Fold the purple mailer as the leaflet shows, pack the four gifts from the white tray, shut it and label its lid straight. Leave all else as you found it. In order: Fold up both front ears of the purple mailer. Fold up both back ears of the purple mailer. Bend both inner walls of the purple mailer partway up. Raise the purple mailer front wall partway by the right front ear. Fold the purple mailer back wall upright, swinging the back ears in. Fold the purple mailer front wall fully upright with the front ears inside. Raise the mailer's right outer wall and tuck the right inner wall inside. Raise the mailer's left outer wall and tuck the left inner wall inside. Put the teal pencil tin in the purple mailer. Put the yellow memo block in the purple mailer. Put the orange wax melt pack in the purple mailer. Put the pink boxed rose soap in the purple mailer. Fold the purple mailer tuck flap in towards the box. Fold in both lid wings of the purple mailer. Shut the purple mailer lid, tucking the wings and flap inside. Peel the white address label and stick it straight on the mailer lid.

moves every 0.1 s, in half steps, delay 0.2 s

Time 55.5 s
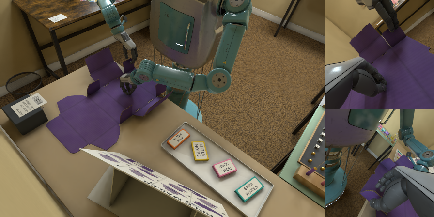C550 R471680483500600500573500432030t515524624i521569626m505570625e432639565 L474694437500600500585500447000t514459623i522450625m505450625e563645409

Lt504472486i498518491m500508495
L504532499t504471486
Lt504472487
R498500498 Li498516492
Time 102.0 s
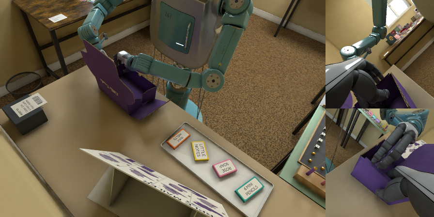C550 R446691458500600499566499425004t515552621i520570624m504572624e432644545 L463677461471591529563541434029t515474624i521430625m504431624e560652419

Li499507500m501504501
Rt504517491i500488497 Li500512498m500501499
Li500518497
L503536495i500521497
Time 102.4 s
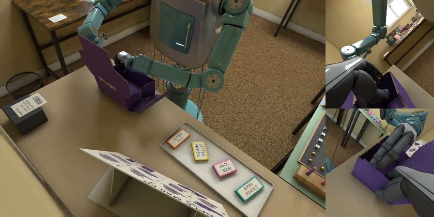C550 R446691458500600499566499425005t515550622i520569624m504571623e431644545 L463678461471591530563541435032t515474624i521421627m505433626e560653419

Li499523496
L505538495i499525495
L505540495i499527494
Li499528494
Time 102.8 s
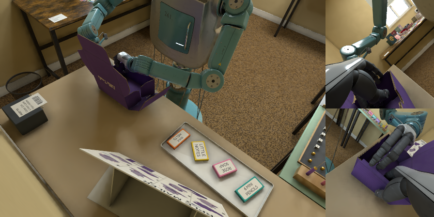C550 R446691458500600499566499425005t515550622i521569623m504571623e431643545 L463678461471591530563542435032t515474624i522421627m505433625e560653419

Li499529493
Rt504520490i500487497m501495499 Li499529493
Li499528492
Li498525493
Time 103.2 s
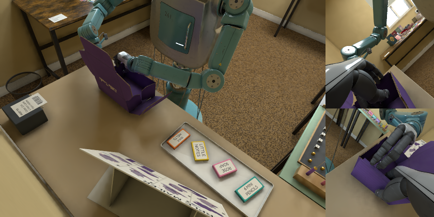C550 R446691458500600499566499425004t515551621i521569624m504571623e432644545 L463678461471590531563543435029t515474624i522427626m505433625e560653419

Rt503517491i499485496m500493498 Lm499498501
Lm499497501
L505552495i499520493
Li499520494m500496502
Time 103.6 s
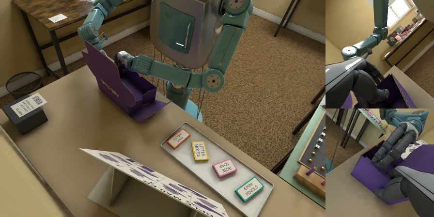C550 R446691458500600499566499425004t515553621i521571624m504572624e432644545 L463677461471590531563543435024t515474624i521435625m504435624e560653419

Lm500495502
Li500519494
Li500519494m500494502
Li500519494
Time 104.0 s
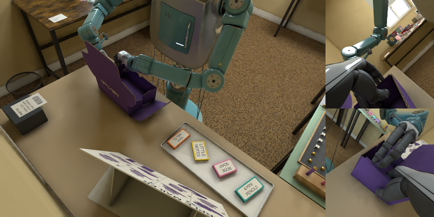C550 R446691458500600499566499425004t515553621i520571624m504572624e432644545 L463677461471591531563543435024t515474624i520435625m504435624e560653419

L503552495m500494502
Rt504512494i500489497m500494498 Li499518494m500493502
Rt503509496i500491498m500495498
Rt503507498i500492499m500496499 Li499518495m499493503
Rt503506498 L502552498i499518495m499493503
Rt503505498i500493499m500497499
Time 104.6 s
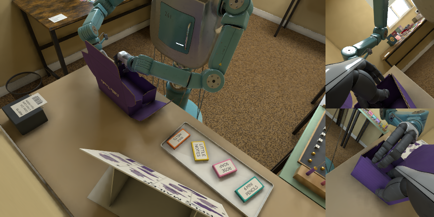C550 R446691458500600499566499425004t515552621i520571624m504573624e432644545 L463677461471591531563542435025t515474624i521434625m504434624e560653419

Ri500494499 Lm499493503
Rt502505498m500498500 Li499518495
hold
Ri501495499 Lm499493503
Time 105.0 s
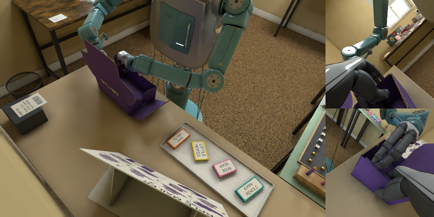C550 R446691458500600499566499425005t515551622i520570625m504572624e432644545 L463677461471591531563542435025t515474624i521433625m504433625e560653419

Lm499493503
hold
Ri500495499 Li499519494
hold
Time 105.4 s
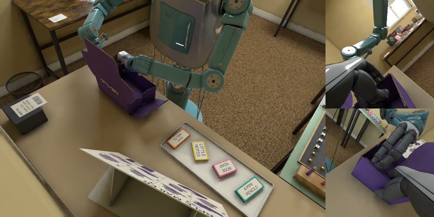C550 R446691458500600499566500425006t515551622i521571625m504572624e432644545 L463677461471591531563542435026t515474624i521432626m504432626e560653419

R498502498500500500500
hold
Li500520494m500494502
hold
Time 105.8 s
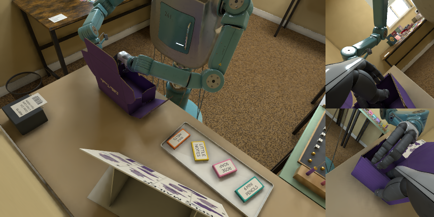C550 R446691458500600499566500425006t516550622i521571625m504572624e432644545 L463677461471591531563542435027t515474624i521432626m504432626e560653419

Rt501504499i500497500m500498500 L503542495t500504500i500516494m500489501
R498506500502500500500t500501500i500499500m500499500 L504524497t500510500i499509496m500482501
R500506502t500499500i500501500m500501500 L504504497t500511500i499505497m500479501
Rt500498500i500501500m500502500 L502484500i499503498m500477501
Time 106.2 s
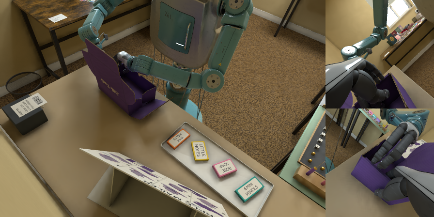C550 R446691458500600499566500425006t516551622i521571625m504573625e432644545 L463677461471591530564542435028t515476624i522432625m504432625e560653419

R500494500t500498500i500502500m500503500 L498460500i500492501m500497499
R500464500t500497500i500502500m500503500 L500450500t500502500i500486502m500506499
R500436500t500497500i500503500 L506454489i500487502m500509499
R500424500i500501500m500499500 L527470457495498497500m500506500
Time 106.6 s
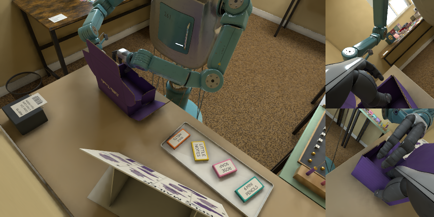C550 R446691458500600500566500425011t515548623i521573625m504575625e432644545 L464672460474593527565537434048t515485624i521432624m504413625e559651417

R502422498t500489501 L548482425493496493500
R509426490t500483501i500498500m500497500 L558486409492494491500
R521436482502504500500t500483501i500497500 L558488409492494491500
R541462467502508500500i500496500m500497501 L556488412492496489500
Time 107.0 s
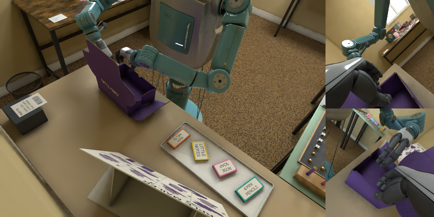C550 R447674458499600500566500425018t515542623i521575625m504575625e428639544 L471666449477594523567533434050t515486624i521422625m504420625e563647411

R557488452500512500500t500494501i500496501m500496501 L556488410492496489500
R564506447500514500500i500496500m500495500 L556488408492496491500
R559522452500512500500i500496500m500495500 L556488410492496491500
R541544467498508500500 L556488412492494491500
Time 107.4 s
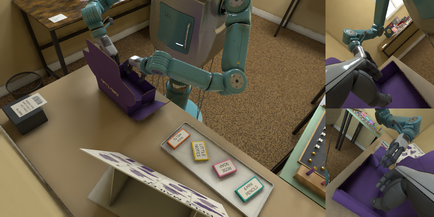C550 R456668450499600501561501421028t515527624i521570626m504571625e428638536 L483663430483597517572524435050t515486624i521421625m504421625e574641404

R523562482498506498500i500499500 L558488411492494491500
R509572494 L560494411497496496500
R502572498500500500500 L565502414503498504500
R500570500 L571514417510498511500
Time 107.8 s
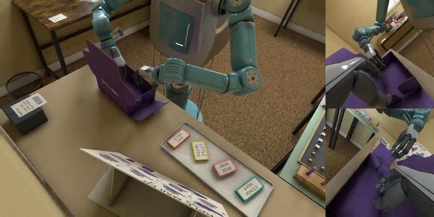C550 R464677444500600500556500417026t515526625i521567625m504567625e433643530 L495661411487599511575517436050t515486624i521421625m504421625e584634400

R500564500 L576522420515500518500
R500550502 L576528422515500520500e551498512
R500532500 L567536430515500520500e532502511
R500524500 L552550447513500516500
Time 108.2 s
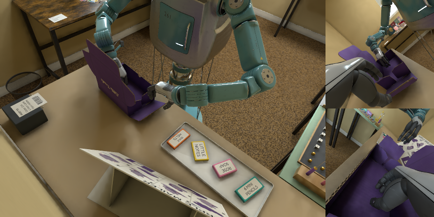C550 R464691444500600501556501417026t515526625i521567625m504567625e437648532 L510663394478596519573530439050t515486624i521421625m504421625e596632400

R500520500 L531562466508500511500
R498526502 L510568488
R498532502 L496562501
L494538503500500498500
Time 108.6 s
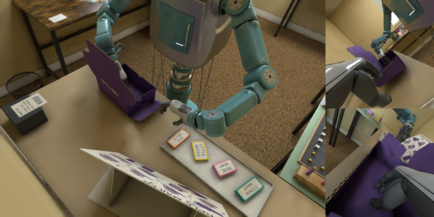C550 R464694444500600500556500417027t516525625i521567625m504567625e438649532 L520674384467591527570542442050t515486624i521421625m504421625e600635403

Rt499502500m501501500
hold
Rt499503500
Ri500502501
Rt498503500
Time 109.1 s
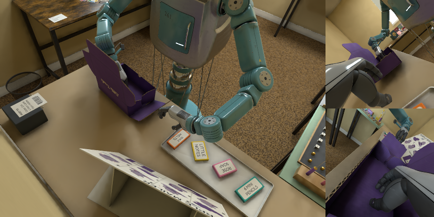C550 R464694443499600500556501417027t516524624i521566625m504567625e438649532 L519680385468591527570542442050t515486624i521421625m504421625e598638404

Rt499505499i500499500m500499500
Rt500507499i500498500m500498500 L495502495
hold
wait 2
Rt499506499 L480488515
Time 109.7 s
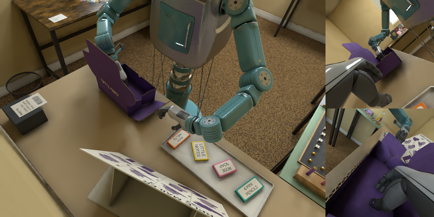C550 R464694443500600500556500417027t516524624i521566625m505566625e438649532 L519680385468591527570542442050t515486624i521421625m504421625e597638404

Ri500499500m499501500 L461474533
Rt499505499 L452468542
L453470544
L453472544
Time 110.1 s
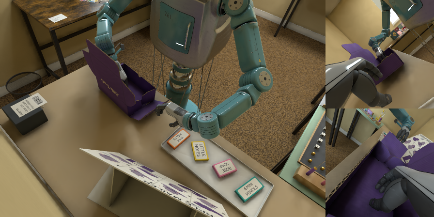C550 R464694443500600500556500417027t516524624i521566625m504565625e438649532 L515678388468591527570542442050t515486624i521421625m504421625e597638404

R497532507t500507499 L453476544e489500498
Rt500509499i499498500m500499500 L451482547
L451490547
Rt500510499 L451500547500500498500
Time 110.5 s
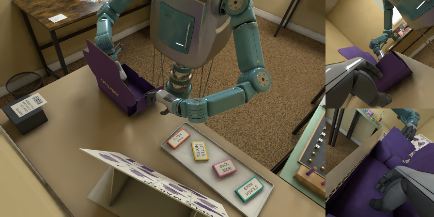C550 R464694443500600500556500417027t516524624i521565625m504566625e438649532 L505671398468591527570541442049t515486624i521421625m504421625e596639404

Rt500509499 L453508544497502494500
Rt500508499 L456512540490502488500
Rt500507499i500498500m500501500 L460512537482500479500i501499501
Rt500505499i500499500 L463516535478500475500
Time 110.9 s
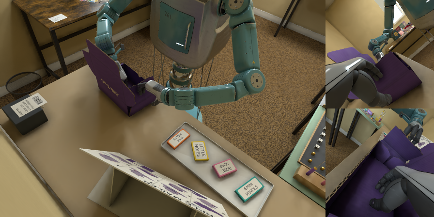C550 R464694443500600500556500417026t515524624i521566625m504565625e438649532 L496671408470592526570540441049t515486624i521422625m504421625e590640404

L467522532477500473500i501497501
Rt500504500 L470526527477500473500
Rt500506500 L475530518479500473500i500496500
Rt500508499i500498500 L486540511485500480500i500499499
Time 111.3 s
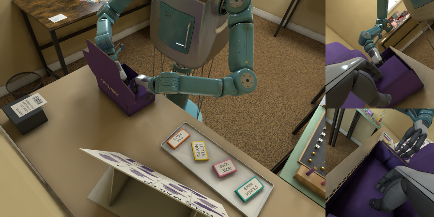C550 R464694443500600500556500417027t516524624i521565625m504566625e438649532 L489674415486598512575518437049t515486624i521423626m504421625e581639402

Rm500499500 L492546503490500489500
Rt500507499 L498532498i500501500m500498501
Rt500506499i500498500 L498514498500500498500
Ri500499500m500501500
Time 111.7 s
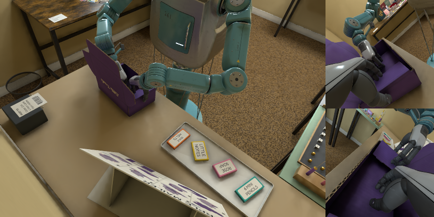C550 R464694443500600500556500417027t516524624i521566625m504566625e438649532 L486681418500600500576500436050t515486624i522420625m504421625e573639403

hold
Rt500505500
Rt500506500 L499504496t500495500i500505500
L501506494m500501500
Rt500506499 L501508492t500495500i500505500
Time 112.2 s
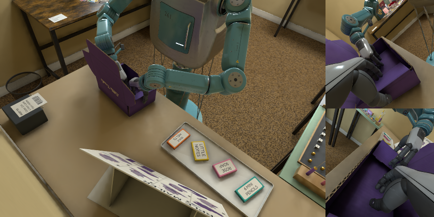C550 R464694443500600500556500417027t516524624i521566625m504566625e438649532 L486682418500600500576500435051t515486624i521421626m504420626e573639403

L501510492500502500500m500503499
Rt499505499 L501510494t500494499i499504499m500503499
L501510492500502500500t500494499i499505499m500504499
L501510492i499505499
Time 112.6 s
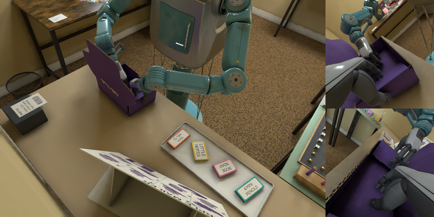C550 R464694443500600500556500417027t516524624i521566625m504566625e438649532 L487683417500600500576500435045t515482624i522424626m504420626e573640403

Rt500507500i500498500 L503510491500502500500m500504500
Rt500507499m500499500 L503508491i500506499
L503508491500502498500t500497500
L502508489
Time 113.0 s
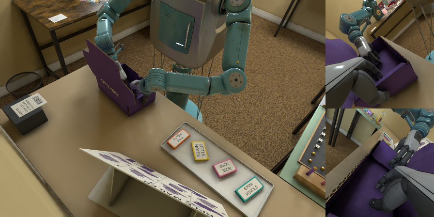C550 R464694443500600500556500417027t516524624i521566625m504566625e438649532 L487685417500600500575500434038t515478624i521426625m504423625e574640403

Rt499505500i500499500 L503508491500502500500t500497500i500505500m500502500
Rm500501500 L501508492i500505500m500503500
Lt500498500i500505500
Rt499504500 Lt500498499i500506499m500503499
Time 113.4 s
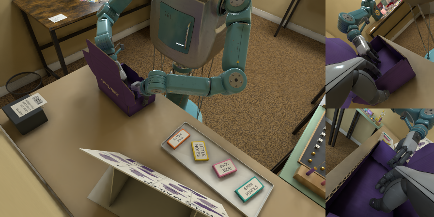C550 R464694443500600500556500417026t516524624i521566625m504565625e438649532 L488686416500600500574500433034t515475624i521427625m504425625e574640403

R498502498i499500500 L498502498t500497500m500503499
Li499506499
Ri500499500 Lm500502500
Lt500497499i500504499m500502500
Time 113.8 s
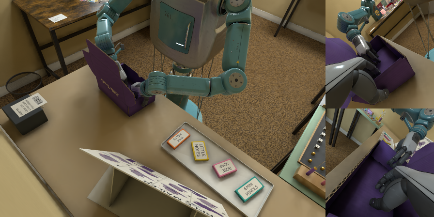C550 R464694443499600501556501417025t516526625i521566625m504566625e438649531 L488687415500600500574500433028t515472623i521430625m504428625e574640404

Lt501494499i500505499m500502500
Lt501493498i500506499m500503500
R500514502t500499500 L502502500t501493498
R501528506i500501500 L504504499500502500500t501491498i500507499m500503500
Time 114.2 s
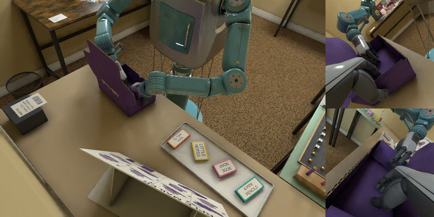C550 R464694443500600500556500417023t515528624i521566625m504566625e438649532 L488687415500600500574500433026t515472623i521433625m504430624e574640403

R501534508500500500500i500501500 L504506497t501490498i500508498m500503499
Rm500501500 L503510495502502500500t501490498i500509498m500504499
Lt502489498i499510498m500504499
Lt501489497i499511497m500505499
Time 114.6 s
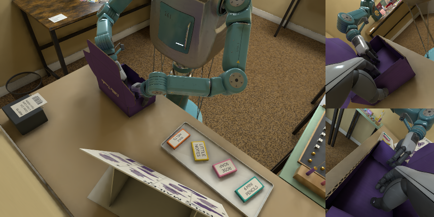C550 R464694443500600499556499417023t515528624i521566625m504566625e438649532 L488687415500600500574500432022t515470623i521433625m504431625e574640404

Lt501488497i499512497m500505499
Rt501500500 Lt502487496i500513496m500506498
Rt500501500m500499500 Lt502486495i500513496m500506498
Ri500499500 Lt502485495i500514496m500506498
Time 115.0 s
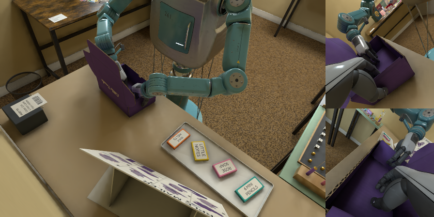C550 R464694443500600499556499417024t515528624i521566625m504567625e438649532 L488687415499600500573501432019t515468623i521434625m504433625e574640404

Rt501503500 Lt502484495
Ri500499500
Lt502482494i499515495m500507498
Lt502481494i499516495
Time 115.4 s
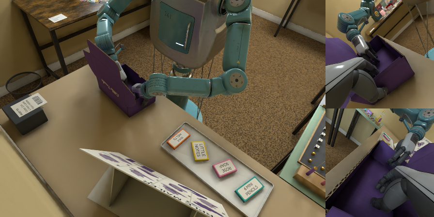C550 R464694443500600499556499417024t515527624i521566625m504566625e438649532 L489687414499600500573501432018t515467623i521435625m504433625e574640404

Lt503480493i499517494m500508497
hold
Lt503479492i499518494
L502508498t503478491m501508497
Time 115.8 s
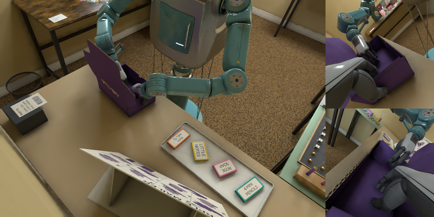C550 R464694443500600499556499417023t515527624i521566625m504566625e438649532 L489687414500600500573500432016t515467623i521436625m504434625e574640404

L504514497t503477491i499519493
L504518497
L502522498
L502526500
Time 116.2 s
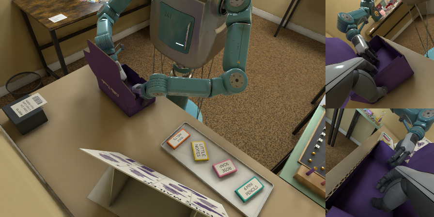C550 R464694443500600499556499417023t515527624i521566625m504566625e438649532 L489688414499600500573500432013t515465622i521437625m504435624e575640404

L500526502
L500526502
hold
hold
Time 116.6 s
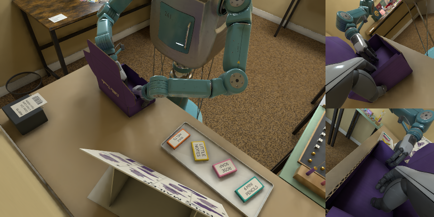C550 R464694443500600499556499417023t515527624i521566625m504566625e438649532 L489689414499600500573501432007t515462621i521442624m505439623e575641404

R499528508
R499500508
R499466506
R500432502
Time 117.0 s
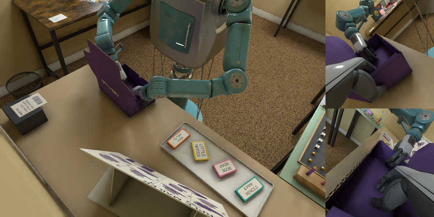C550 R464694443500600499556499417023t514528624i521566625m504566625e438649532 L489690414499600500573501432005t515462621i521443623m505441622e575641404

R500416500t500496501i500502501m500501501
R502420498
R500450498500500498500m500501500
hold
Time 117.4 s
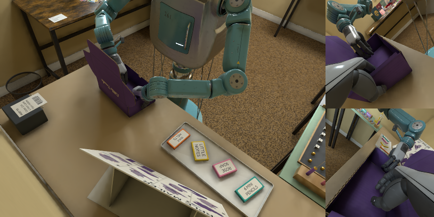C550 R464683444500600500556500417021t516530624i521565625m504567625e435646532 L489690413499600500573501432005t515462621i521443623m505441622e575641404

hold
L498500500500500500500
hold
R500500500 L498504500t503479492i499514495m500505499
